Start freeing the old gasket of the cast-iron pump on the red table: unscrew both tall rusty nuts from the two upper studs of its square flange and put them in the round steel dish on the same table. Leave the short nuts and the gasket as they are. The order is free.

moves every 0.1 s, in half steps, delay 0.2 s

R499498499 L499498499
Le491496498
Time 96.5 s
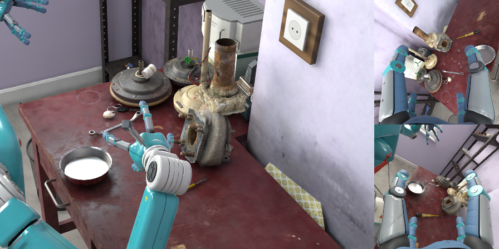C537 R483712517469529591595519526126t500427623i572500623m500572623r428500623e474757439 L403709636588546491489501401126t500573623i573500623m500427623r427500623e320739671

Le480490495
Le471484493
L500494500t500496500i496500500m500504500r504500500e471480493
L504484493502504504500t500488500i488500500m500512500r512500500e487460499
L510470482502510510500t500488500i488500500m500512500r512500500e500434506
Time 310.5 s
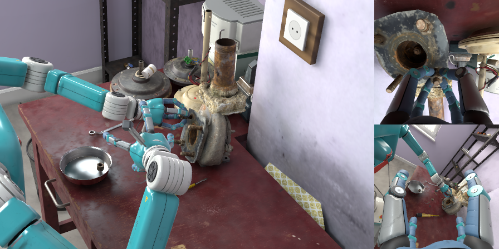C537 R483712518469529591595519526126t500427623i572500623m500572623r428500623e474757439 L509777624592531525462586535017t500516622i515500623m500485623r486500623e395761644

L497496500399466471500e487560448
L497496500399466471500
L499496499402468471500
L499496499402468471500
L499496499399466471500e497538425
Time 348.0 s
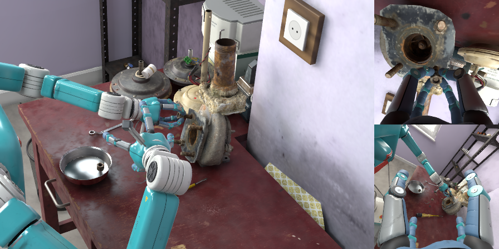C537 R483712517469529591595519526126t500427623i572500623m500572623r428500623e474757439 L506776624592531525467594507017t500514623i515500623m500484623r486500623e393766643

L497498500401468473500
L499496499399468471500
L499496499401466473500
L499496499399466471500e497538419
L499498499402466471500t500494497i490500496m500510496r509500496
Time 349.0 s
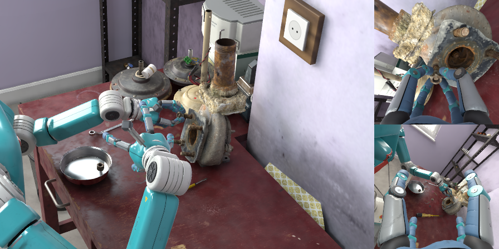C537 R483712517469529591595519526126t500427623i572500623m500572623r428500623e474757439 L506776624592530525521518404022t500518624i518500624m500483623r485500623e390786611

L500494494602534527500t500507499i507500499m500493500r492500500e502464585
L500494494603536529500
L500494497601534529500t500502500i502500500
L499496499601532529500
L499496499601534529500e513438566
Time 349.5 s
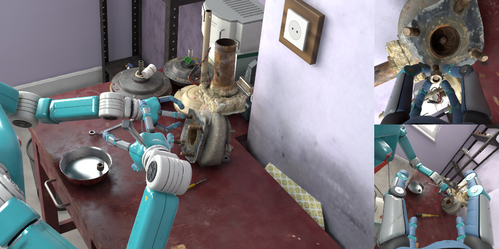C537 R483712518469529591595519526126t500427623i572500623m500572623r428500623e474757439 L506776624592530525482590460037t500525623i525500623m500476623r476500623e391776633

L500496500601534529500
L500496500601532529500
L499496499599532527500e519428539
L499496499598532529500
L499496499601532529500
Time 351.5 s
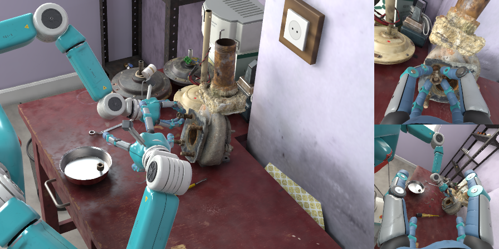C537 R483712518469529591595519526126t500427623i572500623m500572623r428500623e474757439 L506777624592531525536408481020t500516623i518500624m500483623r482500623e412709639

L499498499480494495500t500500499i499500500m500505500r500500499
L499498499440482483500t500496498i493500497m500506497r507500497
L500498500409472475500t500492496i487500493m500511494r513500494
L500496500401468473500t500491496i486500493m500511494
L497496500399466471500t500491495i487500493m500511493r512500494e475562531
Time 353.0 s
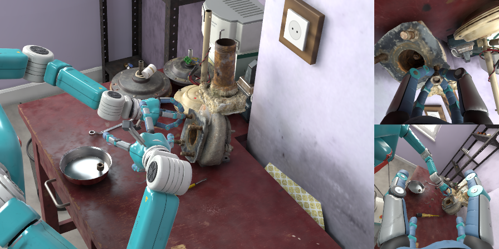C537 R483712518469529591595519526126t500427623i572500623m500572623r428500623e474757439 L506776624592531525460567562016t500515623i515500623m500485623r485500623e396755649

L497498500402468471500e482566460
L497498500399466471500
L497496500399466471500
L497498500401468473500e488558438
L499498499402468471500t500489494r514501493
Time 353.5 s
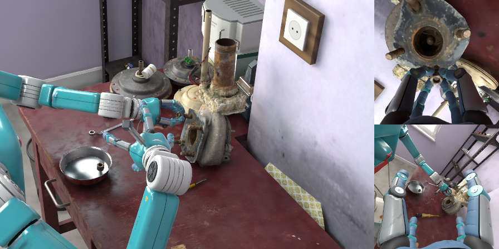C537 R483712517469529591595519526126t500427623i572500623m500572623r428500623e474757439 L506776624592531525475594476016t500515623i516500623m500485623r485500623e391773636

L499498499401466473500
L499496499401466473500e499538421
L497496497399466471500t500494497i490500496m500509496r508500497
L497496497399466471500t500499500i499500500m500501500r501500500
L499498499440480483500t500501500i501500500m500499500r499500500
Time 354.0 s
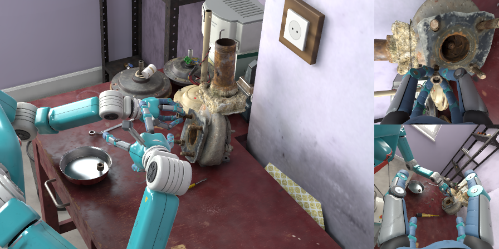C537 R483712518469529591595519526126t500427623i572500623m500572623r428500623e474757439 L506775624592531525518524405017t500515623i516500624m500485623r485500623e390785616

L500496497520506505500t500502500i502500500m500497500r498500500e498496520
L500496497579526520500t500503499i503500499m500496499r496500499
L500496497599534527500t500507500i506500499m500493500r492500500
L500496497601534529500t500507500i507500499m500493500e502466585
L499494499600534526500t500505500
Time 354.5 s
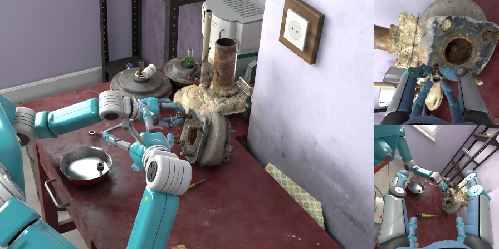C537 R483712517469529591595519526126t500427623i572500623m500572623r428500623e474757439 L506776624592531525501562421029t500522623i521500623m500480623r479500623e390783621

L500496500599534527500i503500500m500497500e507450576
L499496499601532529500
L499496499601532529500i499500500e513436563
L499496499598532529500
L500496500599534527500
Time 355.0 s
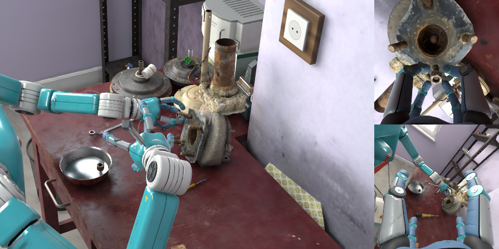C537 R483712518469529591595519526126t500427623i572500623m500572623r428500623e474757439 L506776624592530525469595500036t500525623i525500623m500476623r476500623e392769641

L499496499599534527500e518428540
L499496499599532527500
L499496499599532527500
L499496499601532529500
L499496499598532529500e526424510
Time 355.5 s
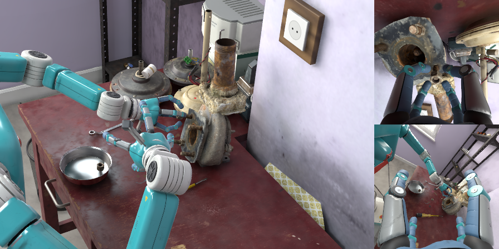C537 R483712518469529591595519526126t500427623i572500623m500572623r428500623e474757439 L505776624592530525464541584036t500525623i524500623m500476623r476500623e397750651

L499496499598532529500
L500496500601532529500
L500498497599532527500e526430489
L500498497599532527500
L498498496601532529500
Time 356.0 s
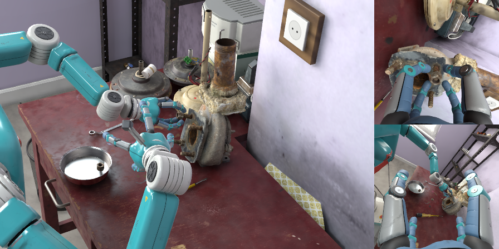C537 R483712518469529591595519526126t500427623i572500623m500572623r428500623e474757439 L505776624592530525495447584036t500525623i524500623m500476623r476500623e403730651

L497498497601532529500e527430470
L499496499601532529500t500495500i495500500m500505500r505500500
L500496497599532527500
L499498499580526521500t500495500i495500500r505500500
L497498500540512512500t500495500i495500500m500505500r505500500
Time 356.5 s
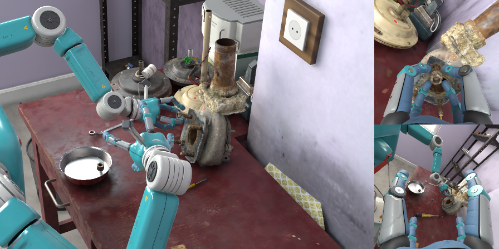C537 R483712517469529591595519526126t500427623i572500623m500572623r428500623e474757439 L505776624592530525533406492028t500521623i521500623m500479623r479500623e411712642

Lt500495500i495500500m500505500r505500500
L499498499500500500500t500495500i495500500m500505500r505500500
Lt500499500i495500500m500501500r506500500
Lt500500499i495500500r501500500
Lt500495498i494500497m500507497r506500497
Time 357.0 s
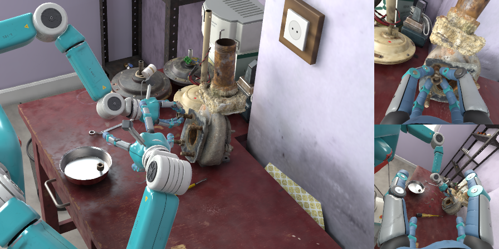C537 R483712518469529591595519526126t500427623i572500623m500572623r428500623e474757439 L505777624592530525535408482022t500517624i515500624m500482624r484500624e412710640

L500498500494498497500t500490495i489500493m500514493r512500493
L500498497461488489500t500488495i486500492m500516493r515500492
L499496499422476479500e481540534
L497496500402470474500m500514493
L499496499398468473500t500489495i485500492m500515492r515500492
L497496500399468471500
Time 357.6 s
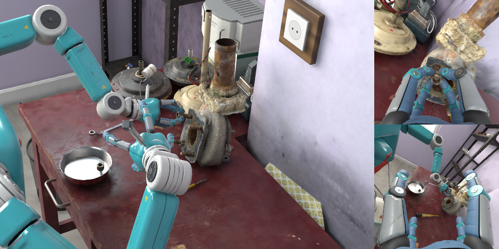C537 R483712518469529591595519526126t500427623i572500623m500572623r428500623e474757439 L505777624592531525525406523018t500515623i515500623m500484623r485500623e408718646

L497496500399468471500m500516492e474566523
L497496500399466471500t500489494i484500491r516500491
L497496500399466471500
L497496500399468471500
L497496500399468471500e476568500
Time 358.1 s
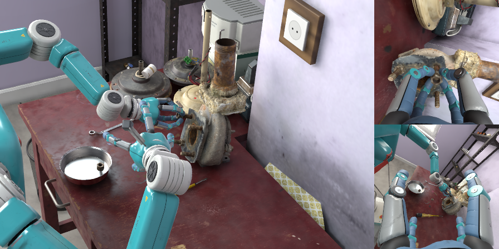C537 R483712518469529591595519526126t500427623i572500623m500572623r428500623e474757439 L505776624592531525482476595018t500515623i514500623m500484623r485500623e401737652

L497496500401468473500
L497496500399468471500
L497496500399466471500
L497496500401466473500e481568470
L497496500399466471500
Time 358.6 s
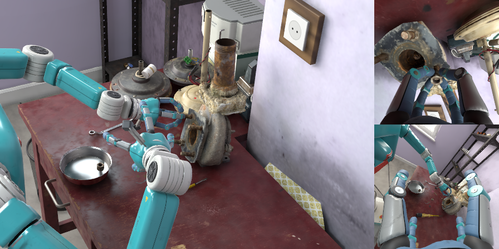C537 R483712518469529591595519526126t500427623i572500623m500572623r428500623e474757439 L505776624592531525460567563018t500515623i515500623m500484623r485500623e395757648

L497496500402468471500
L497496500402468471500e485564448
L497496500401468473500
L497496500399466471500
L499496499399466471500e493552427
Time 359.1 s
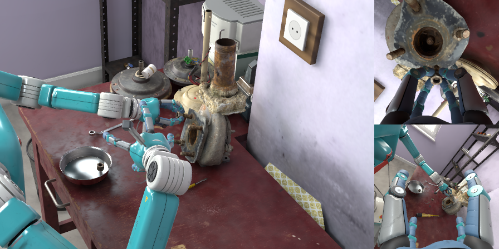C537 R483712517469529591595519526126t500427623i572500623m500572623r428500623e474757439 L506776624592531524478592468018t500515623i515500623m500484623r486500623e391774635

L499496499399466471500
L499498499401466473500t500491496i487500493m500513494r513500494
L499498499401466473500t500496499i495500498m500505498r505500498e500526414
L499498499409470475500t500501500i501500500m500499500r499500500
L499498499477492493500t500502500i502500500m500498500r498500500
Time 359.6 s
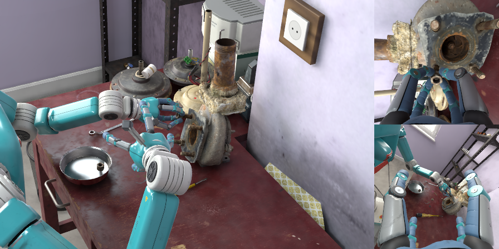C537 R483712517469529591595519526126t500427623i572500623m500572623r428500623e474757439 L506775624592531525514534407018t500516623i515500623m500484623r485500623e390786613

L500496497555518514500t500503500i502500500m500497500r497500500
L501494499593532525500t500503499i503500499m500496500r496500500e497478587
L500494497602534527500t500506499i507500499m500493500r492500500
L499496499602534527500
L499496499601534529500i505500500e506452580
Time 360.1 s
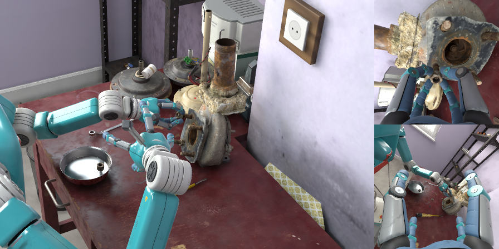C537 R483712518469529591595519526126t500427623i572500623m500572623r428500623e474757439 L505775624592531525505553416026t500520623i519500623m500481623r482500623e390782623

L499496499601534529500
L499496499599534527500
L500496500599532527500r499500500e514436559
L500496500599532527500
L500496500599532527500
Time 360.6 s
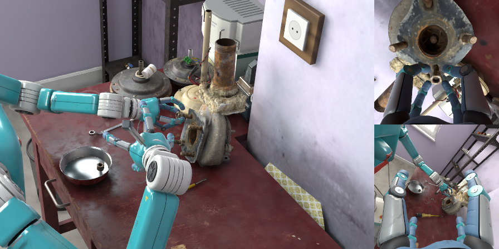C537 R483712518469529591595519526126t500427623i572500623m500572623r428500623e474757439 L505776624592530525469595500036t500524623i525500623m500476623r476500623e392768642

L499496499601534529500e519426536
L497496497598532529500
L499496499601532529500
L499498499601534529500e525424514
L500496500599532527500
